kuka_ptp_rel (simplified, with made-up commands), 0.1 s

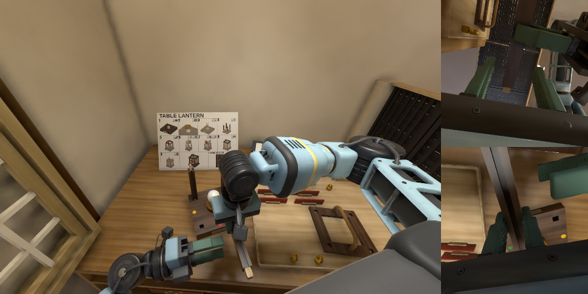R joints 90 39 -87 127 83 -93 -90, 331 -136 1012, 0 -1 -100, 6 100 -1, 21. L joints 19 17 -39 112 -84 51 23, 294 -81 1007, -7 -100 1, 0 1 100, 52. Torso joints 510. Base. Camera 106 -26 1453, 78 -25 -57, -30 -95 0

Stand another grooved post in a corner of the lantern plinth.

R: PTP_REL {A1 -0.01, A2 -0.18, A3 0.00, A4 -0.11, A5 -0.02, A6 -0.01, A7 0.07}
R: GRIP(0.4)
